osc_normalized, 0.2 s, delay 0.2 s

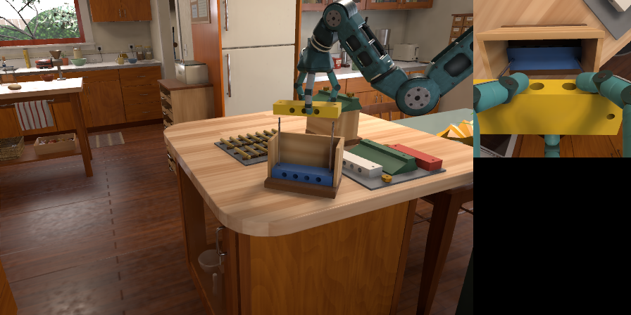R 387 -358 1159, -1 0 -100, -22 98 0, 65, tips 0 -36 151, 32 18 151, -43 25 153. Base. Camera 938 431 1377, -34 -87 -37, -92 38 -3

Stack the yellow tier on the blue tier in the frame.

[0.005, 0.000, -0.006, 0.000, 0.000, 0.000, 0.32, 0.000, 0.000, 0.000, 0.000, 0.006, 0.000, 0.000, 0.000, 0.000, 0.000, 0.000, 0.000]
